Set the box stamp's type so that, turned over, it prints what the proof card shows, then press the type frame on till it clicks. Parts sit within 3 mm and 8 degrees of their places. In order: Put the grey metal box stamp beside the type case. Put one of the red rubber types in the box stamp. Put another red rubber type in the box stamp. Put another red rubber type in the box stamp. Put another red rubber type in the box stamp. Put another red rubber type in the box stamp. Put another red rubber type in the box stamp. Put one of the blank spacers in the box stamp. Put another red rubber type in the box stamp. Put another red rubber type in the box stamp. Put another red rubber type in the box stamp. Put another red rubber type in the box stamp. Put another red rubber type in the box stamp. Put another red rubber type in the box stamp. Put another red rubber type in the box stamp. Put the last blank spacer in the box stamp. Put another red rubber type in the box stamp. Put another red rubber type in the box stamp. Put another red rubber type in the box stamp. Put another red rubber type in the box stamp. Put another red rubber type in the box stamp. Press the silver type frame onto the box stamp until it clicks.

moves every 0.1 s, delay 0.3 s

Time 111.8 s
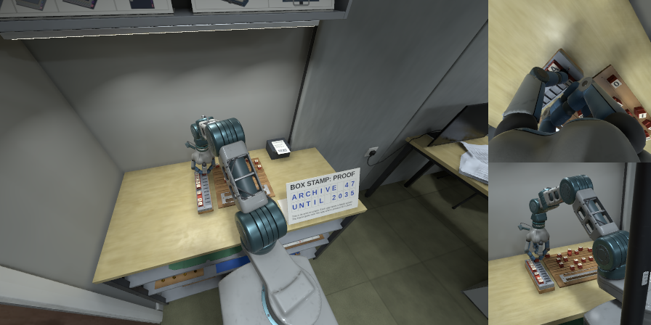C545 R449678407490599498596511526018t500481657i477500597m500518658r515500628e489581354

Rt500510502m500498500
Rt500510502
Rt500504500
hold
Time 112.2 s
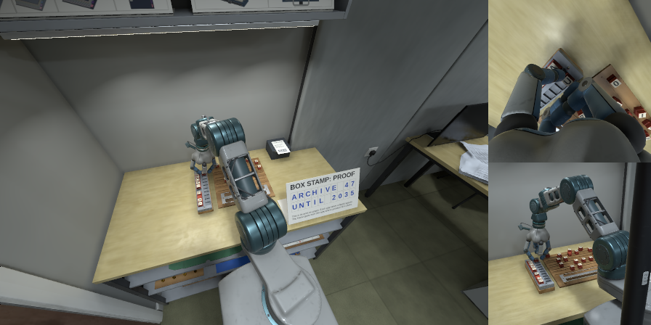C545 R449678407490599498596511526027t500477657i477500597m500523658r515500628e489581354

Rt500498496
Rt500496496
Rt500494496
Rt500497499
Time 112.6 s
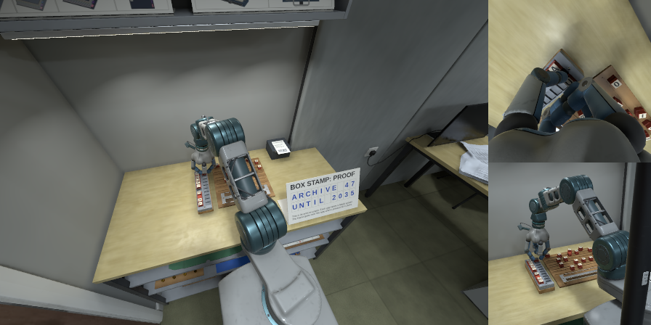C545 R449678407490599498596511526020t500482658i477500597m500521658r515500628e489581354

Rt500501502m500501500
R500498500t500503503
R500494500
R500491500
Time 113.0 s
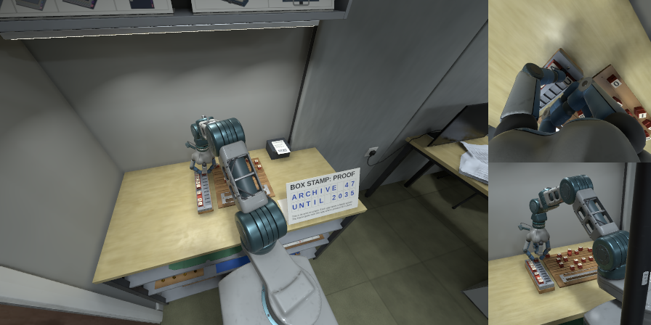C545 R449678407490599498596511526025t500477654i477500597m500521658r515500628e489581354

R501490501
R507493504500498499500
R516496509500496498500
R527499515501494497500
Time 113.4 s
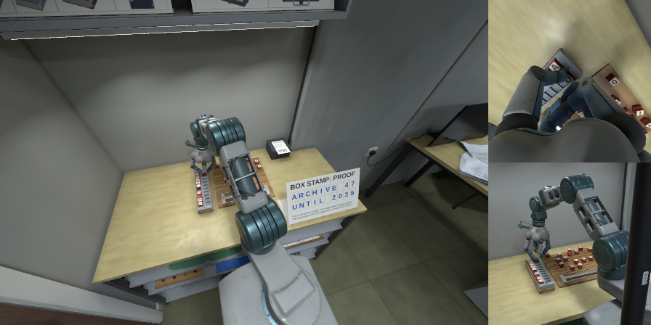C545 R449676407490599498596511526023t500480657i477500597m500522658r515500628e489580353

R537500521502492496500
R544500525502490496500
R545500526501489496500
R539502522501491496500
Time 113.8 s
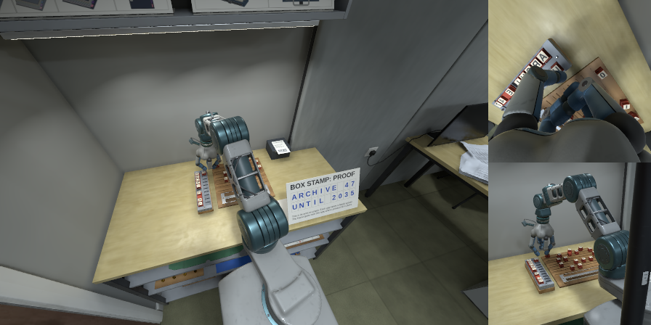C545 R458674412493600498594507533023t500480657i477500597m500522658r515500628e492580354

R528506516501493497500
R517509510501496498500
R508510505
R503507501
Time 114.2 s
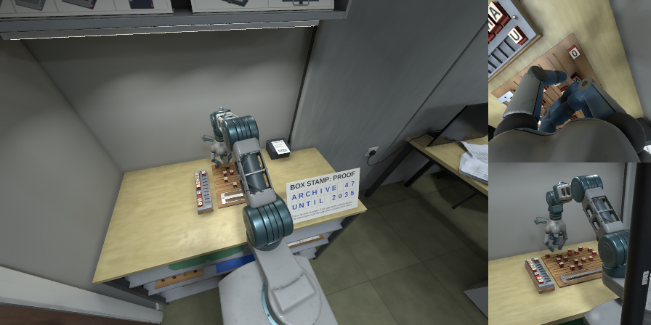C545 R475675422498600499589502546023t500480657i477500597m500522658r515500628e499582359

R500504500500500499500
R500501500
hold
hold
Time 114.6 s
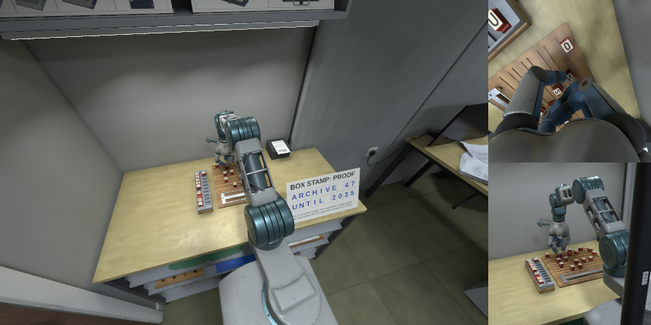C545 R478678424500600500588501548023t500480657i477500597m500522658r515500628e501584362

R500506500500501500500
R500512501500502500500
R500513501
R500511500
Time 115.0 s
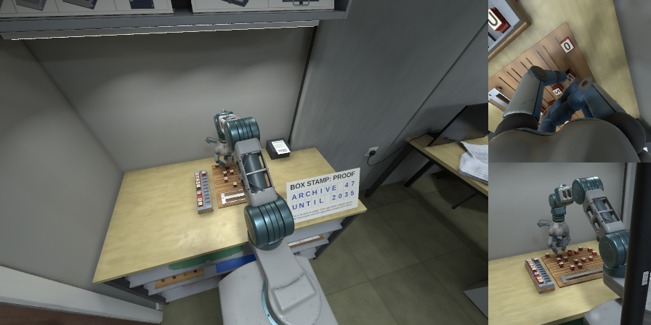C545 R478678424500600500588500548023t500480657i477500597m500522658r515500628e501585362

hold
hold
R500500500
hold
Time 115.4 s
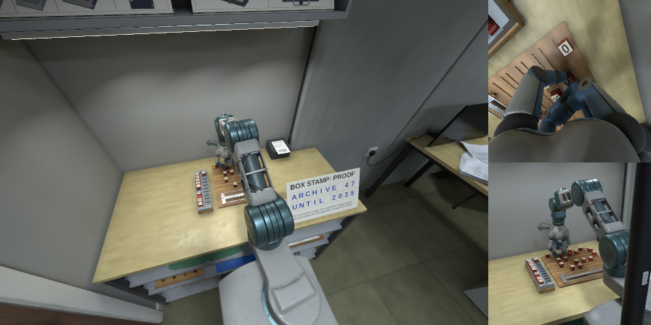C545 R478684424500600500589500546023t500480657i477500597m500522658r515500628e500587363

hold
Rt500504500m500494499
hold
Rt500504500
Rm500497500
Rt500503500m500496500
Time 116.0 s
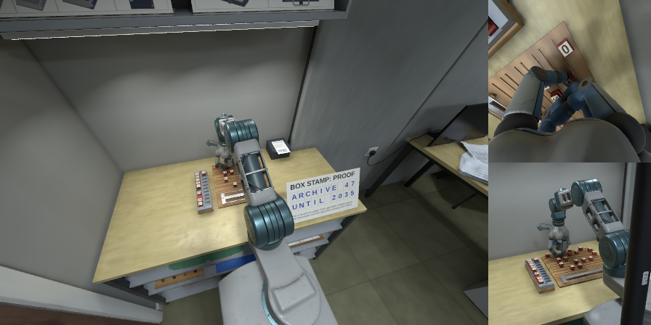C545 R478684424500600500589500546019t500482657i477500597m500520658r515500628e500587363

Rt500504500m500494500
Rt500505499m500493498
Rm500492497
Rt500505497m500492495
Rt500505496m500493495
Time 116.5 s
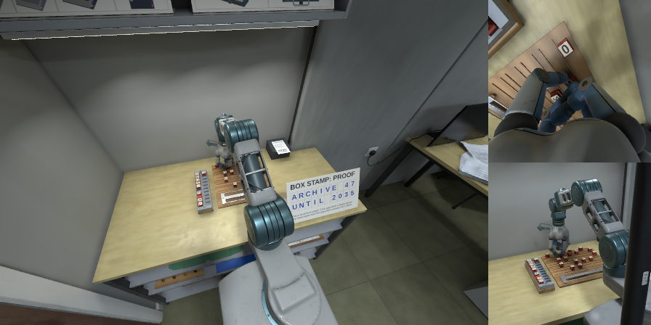C545 R478684424500600500589500546014t500484658i477500597m500517659r515500628e500587363

hold
hold
hold
R500496500
R500491500
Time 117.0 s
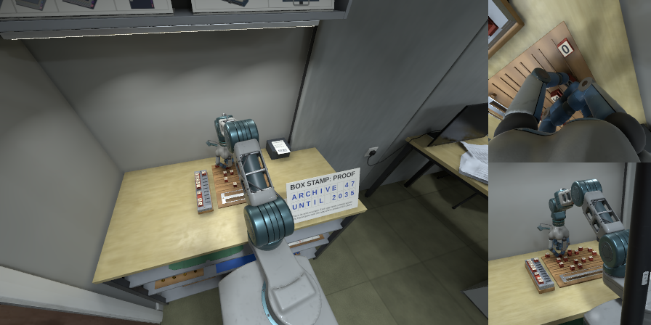C545 R478684424500600500589500546013t500485657i477500597m500517658r515500628e500587363

R500483499
R499478499500501500500
R494478495500502501500
R486481490500503502500
